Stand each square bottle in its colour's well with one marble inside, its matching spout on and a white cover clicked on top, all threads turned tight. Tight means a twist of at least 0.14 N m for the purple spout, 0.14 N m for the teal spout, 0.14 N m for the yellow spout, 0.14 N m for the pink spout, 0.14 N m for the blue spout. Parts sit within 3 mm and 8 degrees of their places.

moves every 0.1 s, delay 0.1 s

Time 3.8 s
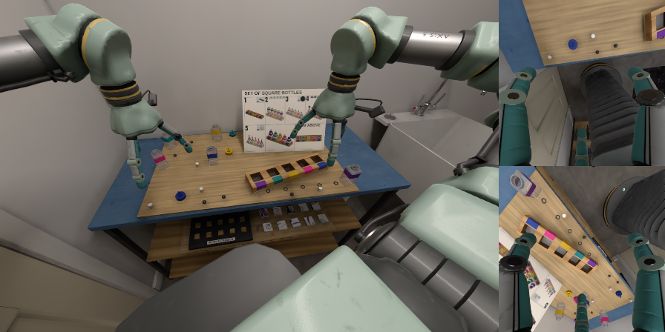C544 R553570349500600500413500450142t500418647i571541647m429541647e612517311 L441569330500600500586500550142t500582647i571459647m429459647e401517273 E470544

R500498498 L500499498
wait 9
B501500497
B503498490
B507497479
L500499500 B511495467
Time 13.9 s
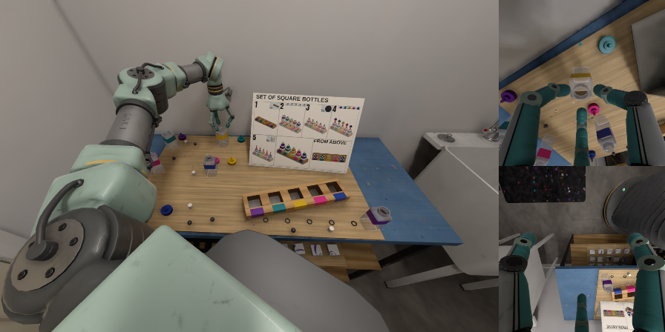C547 R631569240500600500416500554142t500418647i571541647m429541647e626516169 L468609415500600500600500499041t500529646i525486646m475485646e437544351 E532547

L499507498
hold
hold
hold
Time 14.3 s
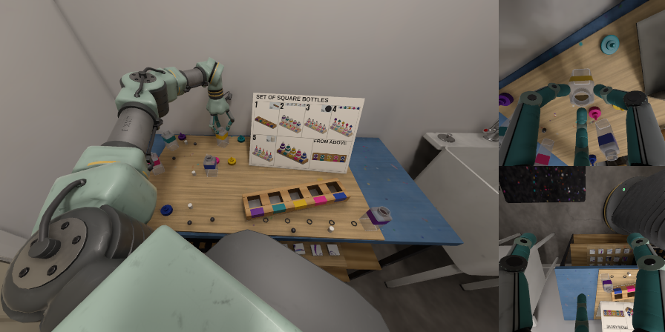C547 R631569240500600500416500554142t500418647i571541647m429541647e626516169 L468611415500600500600500499041t500529646i525486646m475485646e437545351 E532547

Lt500496500i497502500m503502500
Li496502500m508505500
Lt500495500i496502500m504502500
Lt500495500i496502500m504502500
Lt500496500i496502500m503502500
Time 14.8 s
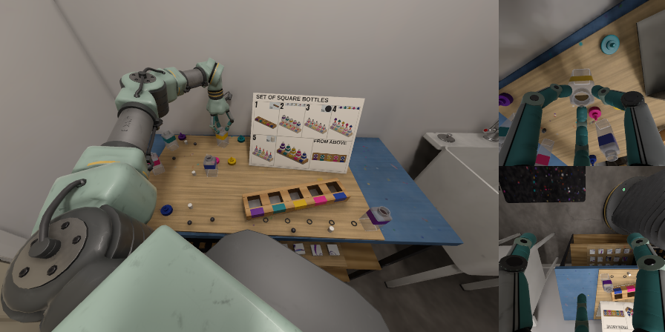C547 R631569240500600500416500554142t500418647i571541647m429541647e626516169 L468611415500600500600500499033t500525646i522487646m480488647e437545351 E532547

Lt500496500i496502500
Lt500497499i496502498m504503498
Lt500494497i492505496m508505496
Lt500491496i489507494m512507494
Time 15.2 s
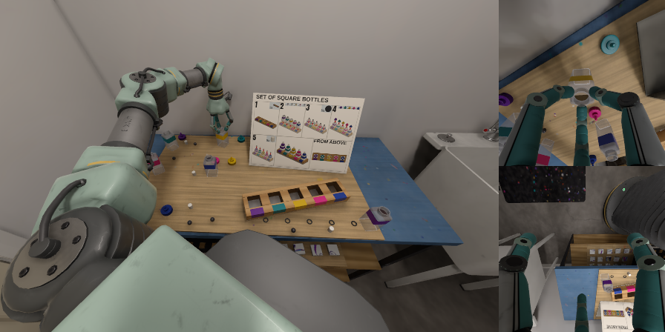C547 R631569240500600500416500554142t500418647i571541647m429541647e626516169 L468611415500600500600500499026t500521647i518489646m482489647e437545351 E532547

Li490506495
L500497499t500494498i493504497m509505496
L500489499
L501479498
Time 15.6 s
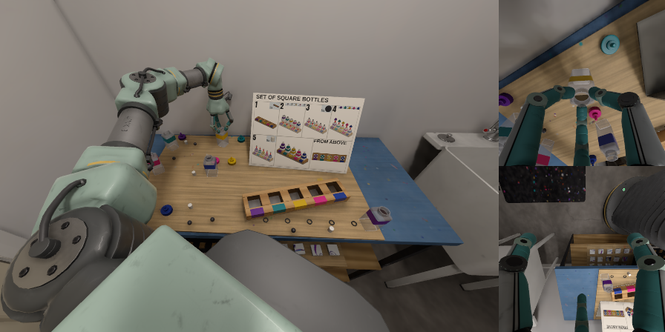C547 R631569240500600500416500554142t500418647i571541647m429541647e626516169 L468611415500600500600500499025t500521646i518490646m482490646e437545351 E532547

L502468492501498500500m508505496
L505461483500495500500
L512458466500490501500
L521458450500486500500
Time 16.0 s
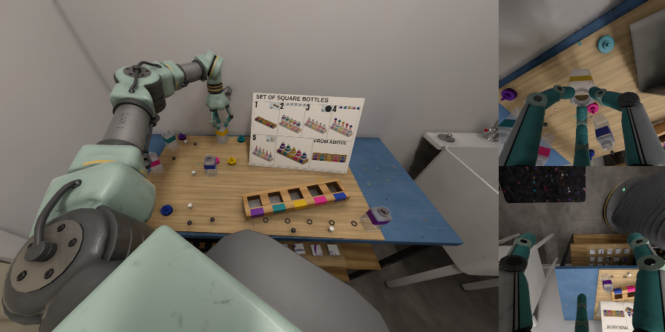C547 R631569240500600500416500554142t500418647i571541647m429541647e625516169 L468602412500600500600500502025t500521646i518490646m482490646e433539350 E532547

L532463438500485500500
L541469433500485500500t500492496i491505496m509506495
L549477432500487500500t500491496i490505496m511507495
L555483433499488500500t500490496i489506495m512508494
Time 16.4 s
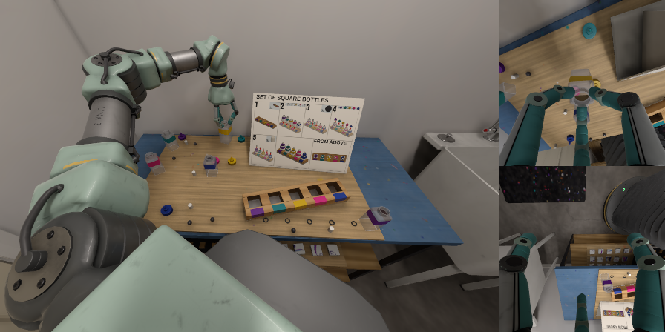C547 R631569240500600500416500554142t500418647i571541647m429541647e626516169 L479591395500600501599500517025t500520646i518490646m482490646e426533347 E532547

L559487435499489500500
L562490437499490500500
L563493439499490500500
L564496439499490500500t500494497i493504497m508505496
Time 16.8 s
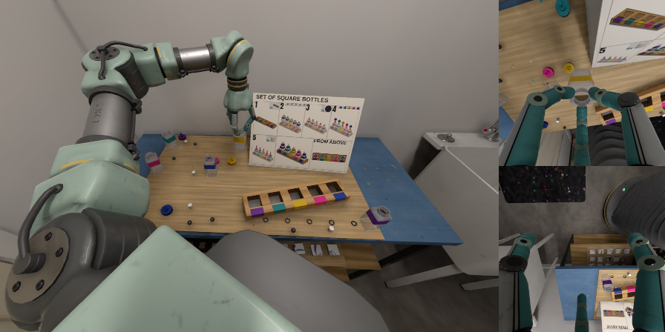C547 R631569240500600500416500554142t500418647i571541647m429541647e626516169 L497588375500600501596500529024t500520646i518490646m482490646e433531348 E532547

L564498440499490500500
L564501440499490500500
L564503441500489499500e562508508
L564508441500487499500
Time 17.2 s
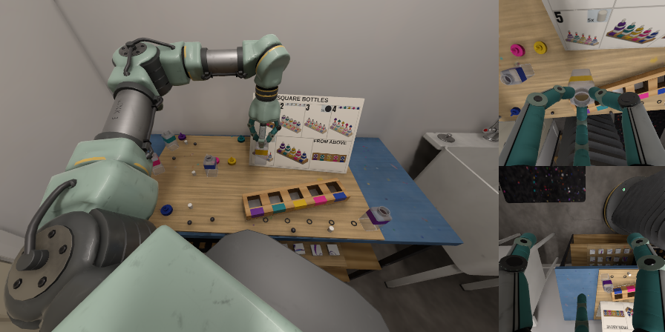C547 R631569240500600500416500554142t500418647i571541647m429541647e625516169 L517587357499600500592501539025t500520646i518490646m482490646e450531351 E532547

L561515444500484499500
L556522448500482499500
L543528459499483499500
L529530471500486499500
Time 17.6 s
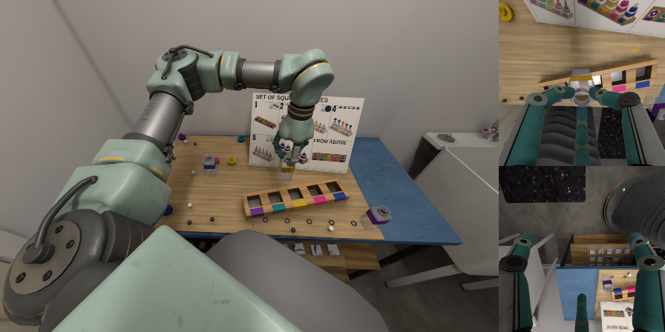C547 R631569240500600500416500554142t500418647i571541647m429541647e625516170 L534591342499600501586500551025t500520646i518490646m482490646e465535352 E532547

L515523484
hold
hold
hold
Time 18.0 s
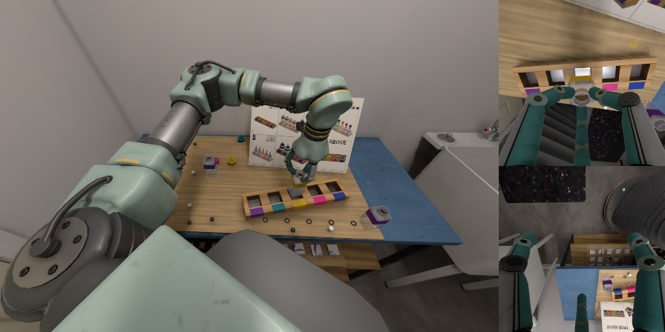C547 R631569240500600500416500554142t500418647i571541647m429541647e625516169 L542599335500600501579500561025t500520646i518490646m482490646e474541352 E532547

hold
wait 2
L498500501
L497500501
hold
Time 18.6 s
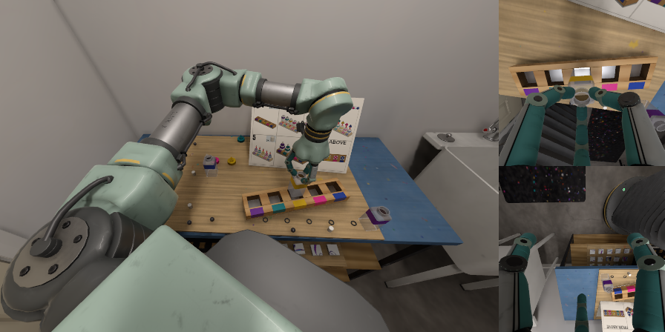C547 R631569240500600500416500554142t500418647i571541647m429541647e625516170 L542600335500600501579500561025t500520646i518490646m482490646e474541352 E532547

hold
hold
hold
L499499500499499500500
L500501499499498499500
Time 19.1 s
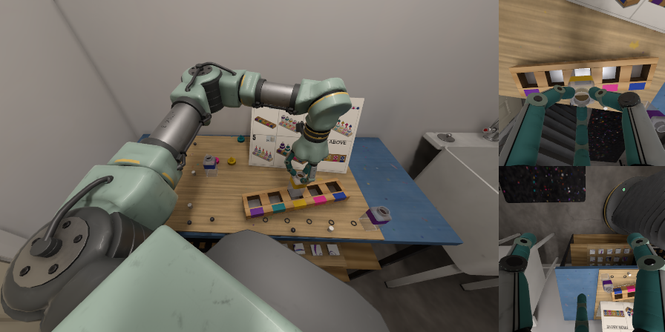C547 R631569240500600500416500554142t500418647i571541647m429541647e625516170 L542600335500600501579500561025t500520646i518490646m482490646e473541352 E532547

L501503499
L500505498499499498500
L500506499
L499507499
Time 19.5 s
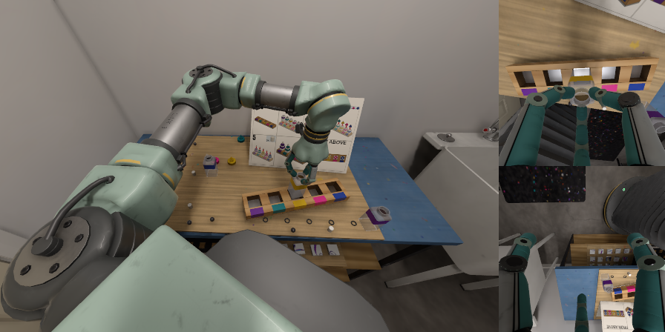C547 R631569240500600500416500554142t500418647i571541647m429541647e625516170 L542601335501600499578500562025t500520646i518490646m482490646e473542352 E532547

L499507500
L498507500
L498507500
L498507499
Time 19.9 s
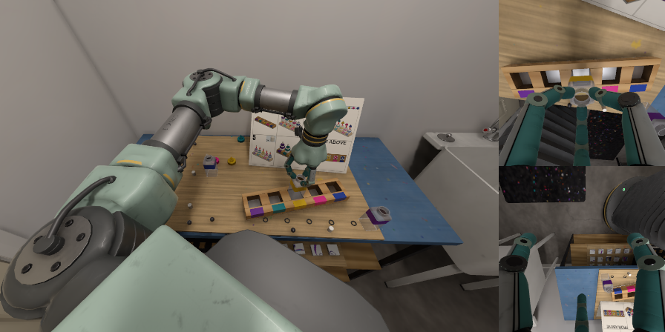C547 R631569240500600500416500554142t500418647i571541647m429541647e625516170 L542604335501600499578499562025t500520646i518490646m482490646e473544353 E532547

L499507499i494504497m508506496
L499507499
L499507499
L499507500
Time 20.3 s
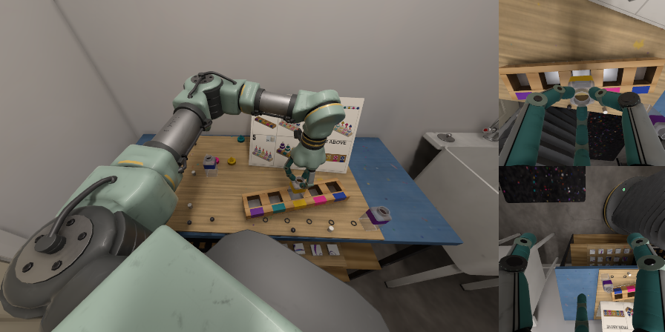C547 R631569240500600500416500554142t500418647i571541647m429541647e625516170 L542606335501600499578499563025t500520646i518490646m482490646e473546353 E532547

L499507500
L498506500
L498505500
hold
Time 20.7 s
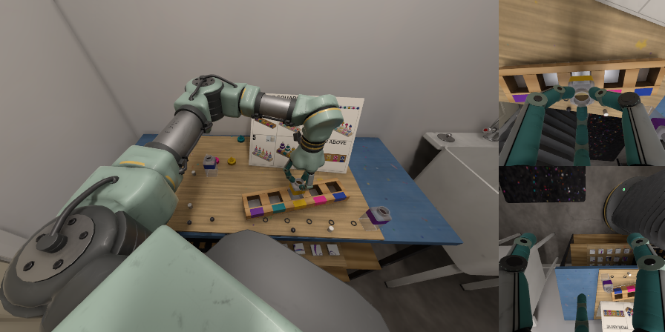C547 R631569240500600500416500554142t500418647i571541647m429541647e625516169 L542609335501600499578499562025t500521646i518490646m482490646e473548353 E532547

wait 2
Lt500495498i495503498m506505497
L499498499t500498499i498501499m502502499
Lt500501500i501500500m499500500
L499495499t500502500i502499500m498499500
L498487500500499500500t500503500i503498500m497498500
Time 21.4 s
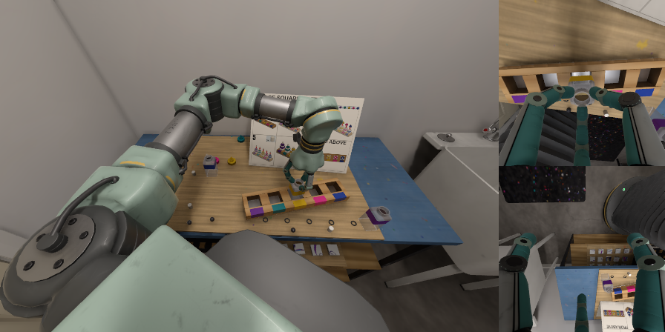C547 R631569240500600500416500554142t500418647i571541647m429541647e625516170 L542609335501600499578499562028t500522646i519489646m481489646e473548353 E532547

L496477501t500504500i504498500m497498500
L486467505500497500500t500505500i504497500m496497500
L473463510500495501500m496497500
L454465517500494501500i502498501
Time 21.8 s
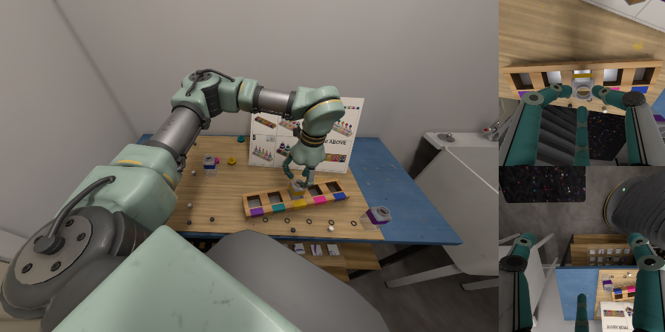C547 R631569240500600500416500554142t500418647i571541647m429541647e625516169 L541603335501600499577500564037t500527646i523487646m477487646e472545353 E532547

L438471524500495501500t500501501i502499501
L426479529500496500500
L420486531500497500500
L418492531500497500500
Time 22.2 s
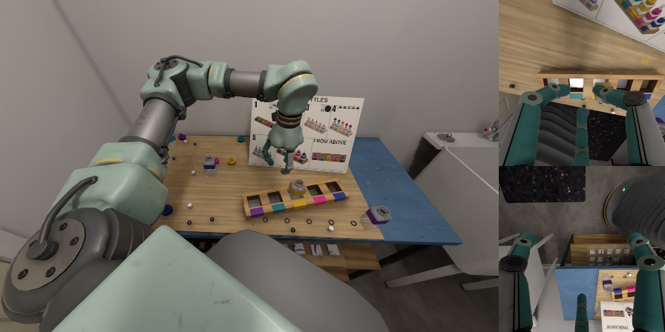C547 R631569240500600500416500554142t500418647i571541647m429541647e625516169 L520594344501600499573500568041t500529647i525486647m475486646e449538353 E532547

L419495531
L419498531500498501500
L419500531500498501500
L419503531500497501500
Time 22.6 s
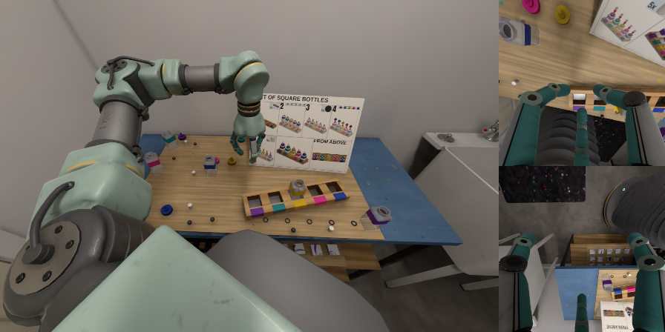C547 R631569240500600500416500554142t500418647i571541647m429541647e626516169 L495593354501600499571500570041t500528647i525486647m475485646e424539347 E532547

L419507531500497501500
L423514530500496501500
L429521527500496501500
L445528521501495501500
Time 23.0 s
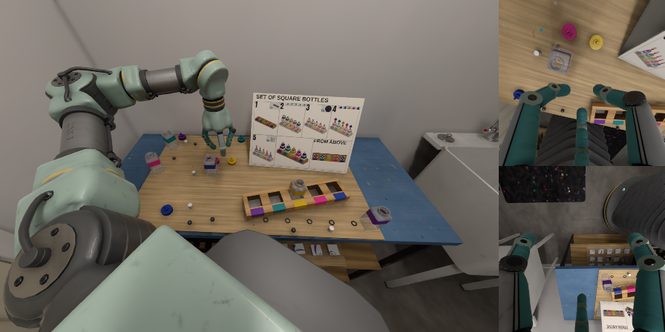C547 R631569240500600500416500554142t500418647i571541647m429541647e626516170 L471596364501600499569500573041t500528647i525486647m475485646e406543338 E532547

L462530514501495501500
L479523507501496501500
hold
L497504500
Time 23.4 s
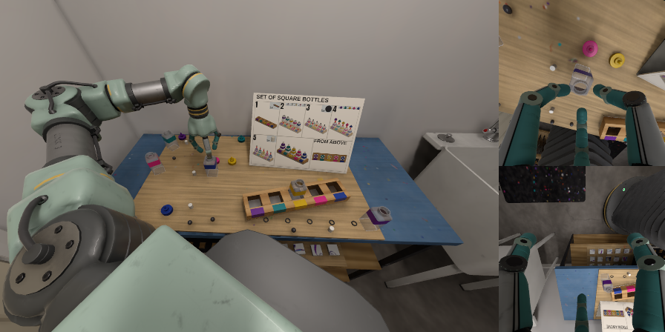C547 R631569240500600500416500554142t500418647i571541647m429541647e626516170 L461604367500600500565500576041t500528647i525486647m475485646e400546333 E532547

hold
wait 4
L501499499
hold
hold
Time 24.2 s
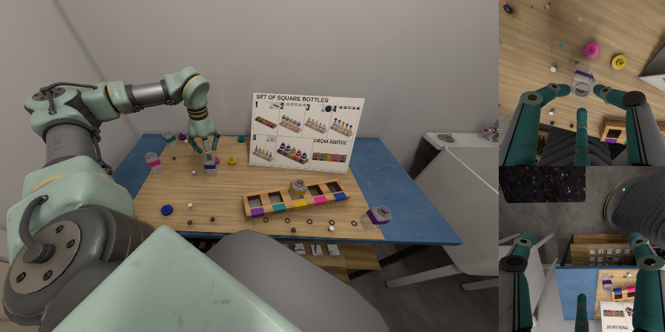C547 R631569240500600500416500554142t500418647i571541647m429541647e626516170 L461605367500600500565501576041t500528647i525486647m475485646e400547334 E532547

hold
hold
L499504498
L498509498500500499500
L498514498
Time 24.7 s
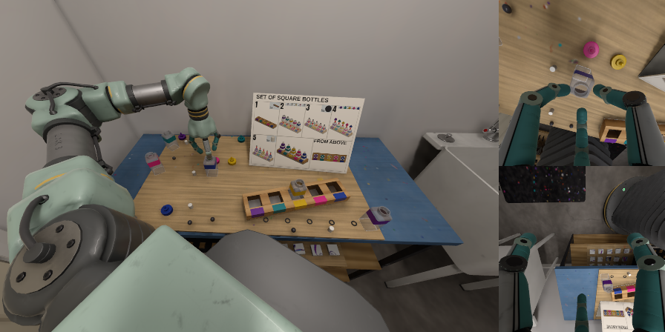C547 R631569240500600500416500554142t500418647i571541647m429541647e626516170 L462606367500600500565500576041t500528647i525486647m475485646e400547334 E532547

L498516498
L499514499
L499510499
L500505499
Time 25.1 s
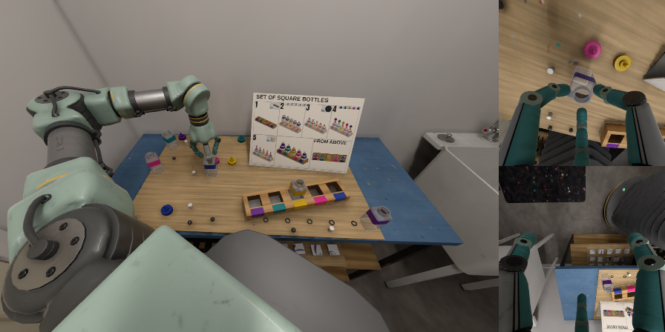C547 R631569240500600500416500554142t500418647i571541647m429541647e626516170 L461611367500600500565500576041t500528647i525486647m475485646e399548333 E532547

L500502499
hold
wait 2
Lt500494500i496502500m506504501
Lm508505501
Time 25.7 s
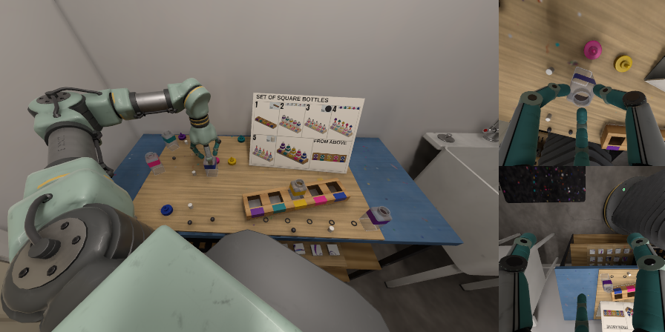C547 R631569240500600500416500554142t500418647i571541647m429541647e626516170 L461612367500600500565500576041t500528647i525486647m475485646e399549333 E532547

Lt500494500i495503500m504502500
Lt500495500i495503500m504502500
Li496503500
Lt500496498i496503498m506504498
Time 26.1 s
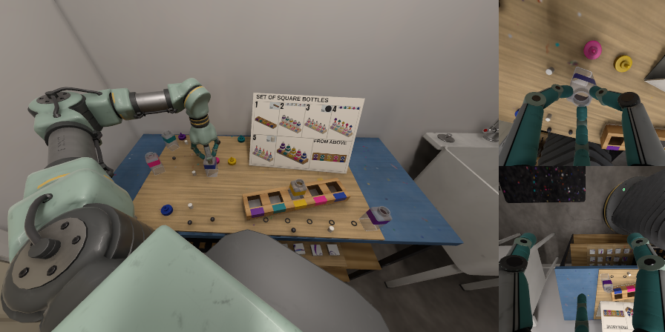C547 R631569240500600500416500554142t500418647i571541647m429541647e626516170 L461612367500600500565500576029t500522647i520488647m481489647e399549333 E532547

Lt500493496i491505495m511506494
hold
Lt500494498i493503497m508505496
Lt500494498i492504497m508505497
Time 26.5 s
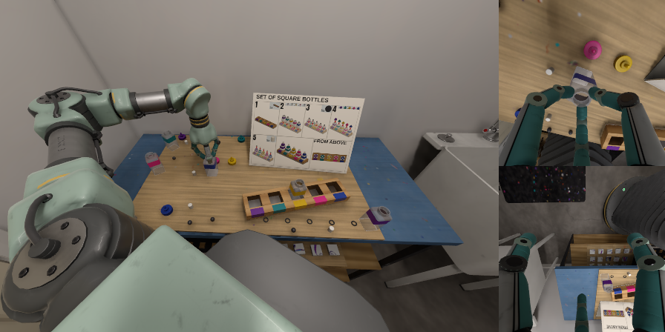C547 R631569240500600500416500554142t500418647i571541647m429541647e626516170 L461612367500600500565500576025t500520646i519490646m483490646e399549333 E532547

L499494499m509505496
L500485499t500493497
L502474499501497500500m509506496
L507466499501492500500
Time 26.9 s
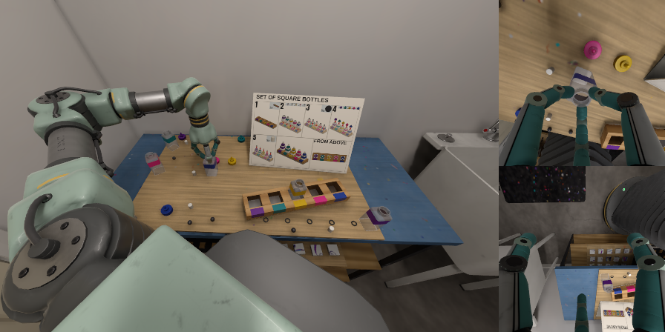C547 R631569240500600500416500554142t500418647i571541647m429541647e626516170 L461610367500600500565500576025t500520646i519490646m483490646e399548333 E532547

L521464499500488500500
L542468499500487500500
L562476498500487500500
L575483498500489500500
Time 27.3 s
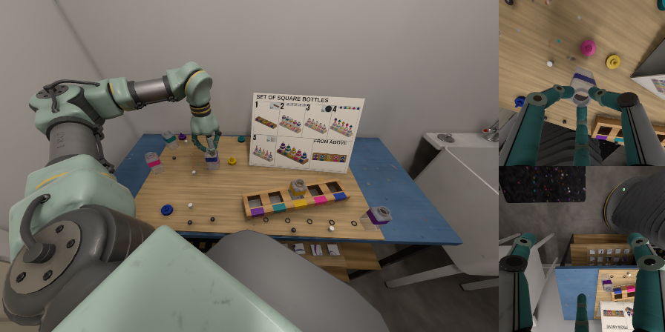C547 R631569240500600500416500554142t500418647i571541647m429541647e626516170 L466601367501600500557499582025t500520646i519490646m483490646e403545336 E532547

L581489498500490500500e570488535
L583492498500491500500
L584494497500491500500
L584495497500491500500
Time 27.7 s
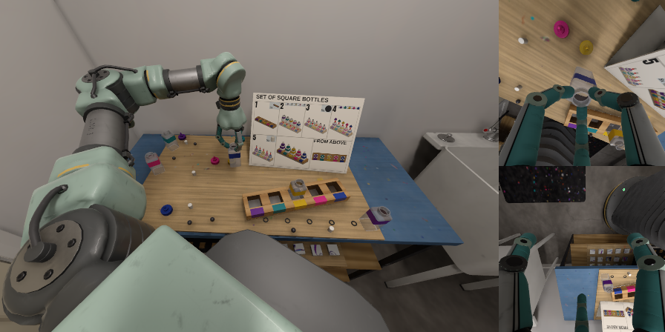C547 R631569240500600500416500554142t500418647i571541647m429541647e626516170 L490596367500600500548500588025t500520646i519490646m483490646e422541347 E532547

L584496497500492500500
L584497497500492499500
L582498497500492499500
L581499497501492499500t500493497i490504496m510507495
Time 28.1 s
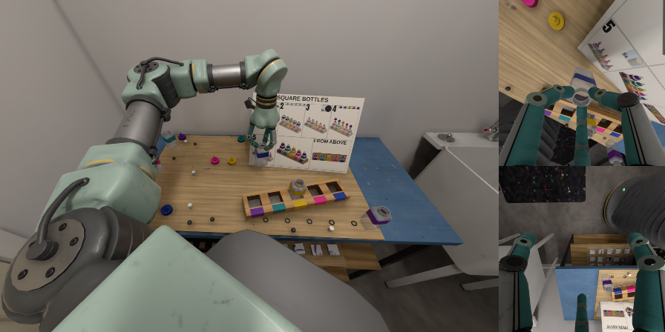C547 R631569240500600500416500554142t500418647i571541647m429541647e625516169 L519595367500600500538501592025t500520646i519490646m483490646e454540353 E532547

L574499498501493499500t500492496i489505495m512508494
L564499498501494499500t500490496i487506494m513509493
L547499498500495499500m513508493
L527499499t500491496
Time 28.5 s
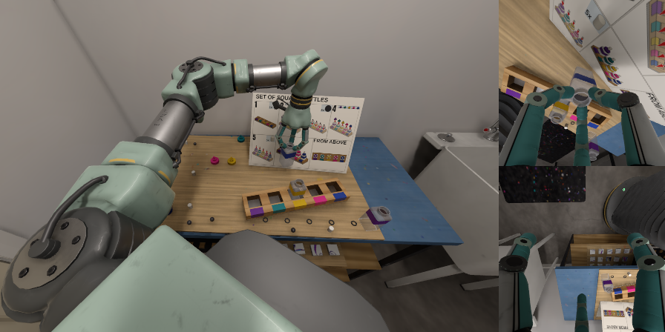C547 R631569240500600500416500554142t500418647i571541647m429541647e625516169 L542595366500600500531500595024t500520646i518489646m483490646e475540352 E532547

Lt500494498i492504497m509506496
hold
hold
L499498499501500500500
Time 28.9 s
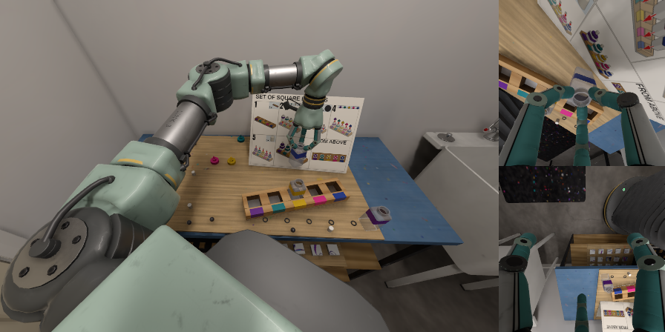C547 R631569240500600500416500554142t500418647i571541647m429541647e625516169 L547595366500600500529500596025t500520646i519489646m482491646e478540351 E532547

hold
hold
hold
hold
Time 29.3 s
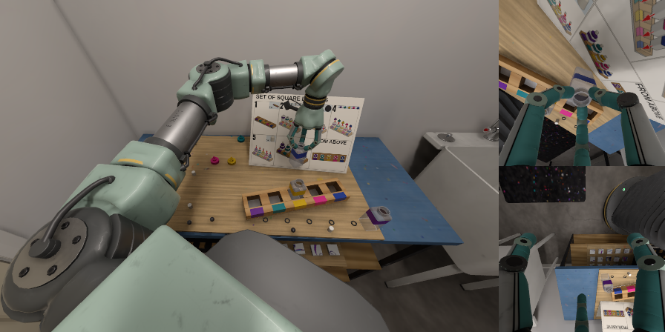C547 R631569240500600500416500554142t500418647i571541647m429541647e625516169 L547595366500600500529500596025t500520646i519489646m482491646e478540351 E532547

L498499500
L496499500
hold
hold
hold
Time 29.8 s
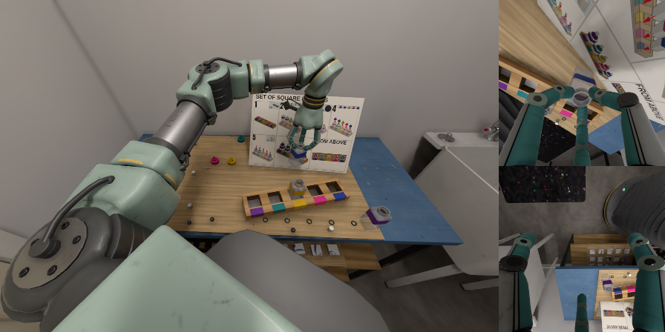C547 R631569240500600500416500554142t500418647i571541647m429541647e625516169 L547595366500600500529500596025t500520646i519489646m482491646e478540351 E532547

hold
B499497495
B496489481
B492478462
B489470448
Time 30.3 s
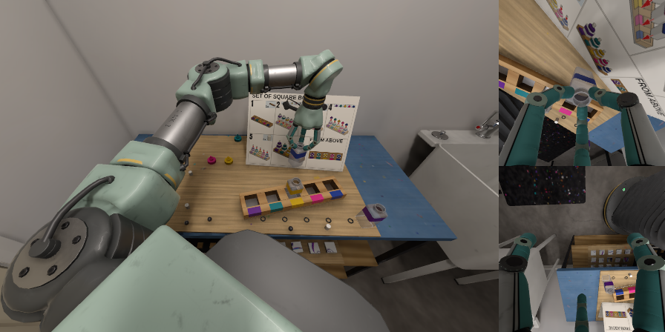C547 R631568239500600499416501554142t500418647i571541647m429541647e627516167 L547596365501600500529500596025t500520646i519489646m482491646e479539349 E532547

B488468445
B490473454
Li493504497m510505496 B494483471
hold
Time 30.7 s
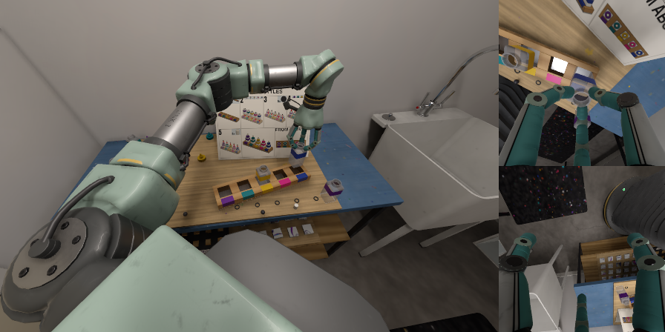C547 R630570240499600501416499554142t500418647i571541647m429541647e622516172 L546595367499600501530499596025t500520646i519490646m482490646e475540354 E532547

hold
hold
hold
hold
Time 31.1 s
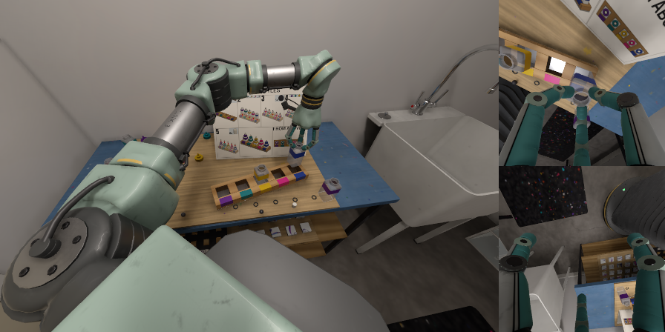C547 R631569239500600499415501553142t500418647i571541647m429541647e626515168 L547596366500600500529500596025t500520646i519490646m483490646e479540350 E532547

hold
hold
hold
hold
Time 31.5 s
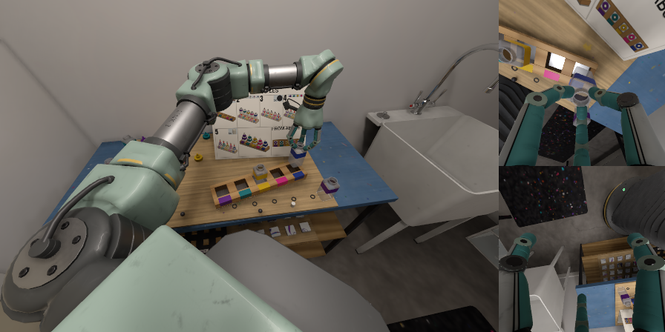C547 R631569240500600500416499554142t500418647i571541647m429541647e625516170 L547595366500600501529499596025t500520646i519490646m483490646e477540352 E532547

hold
hold
hold
hold
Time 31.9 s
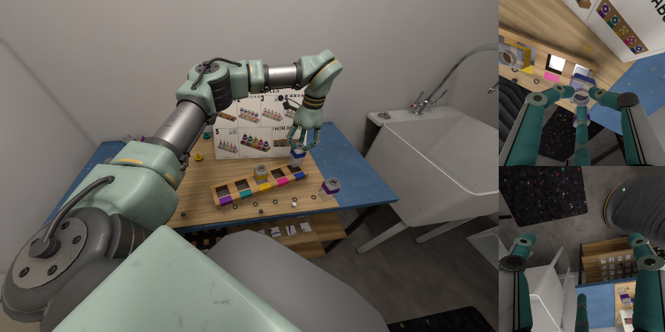C547 R631569240500600500416500554142t500418647i571541647m429541647e625516169 L547595366500600500529500596025t500520646i519490646m483490646e478540351 E532547

L498507499499498499500
L497514499498497498500
L497515499
hold
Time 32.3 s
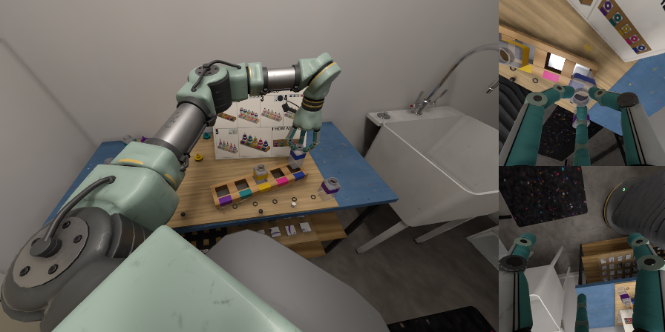C547 R631569240500600500416500554142t500418647i571541647m429541647e625516170 L547598366501600499528500596025t500520646i519490646m483490646e477541351 E532547

hold
hold
hold
hold
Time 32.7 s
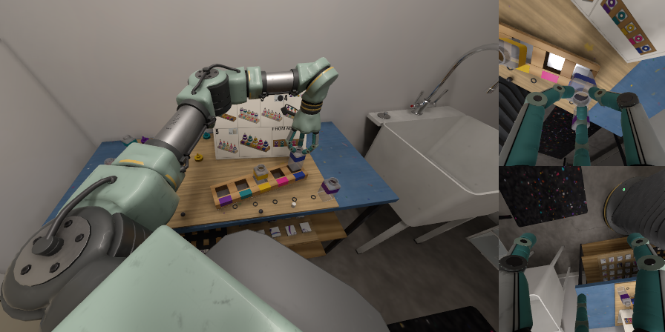C547 R631569240500600500416500554142t500418647i571541647m429541647e625516169 L547599366502600499527501596025t500520646i519490646m483490646e477543352 E532547

Li492503497m509506495
L498502500500499500500
L498504500499499500500
L498506500
L498506500
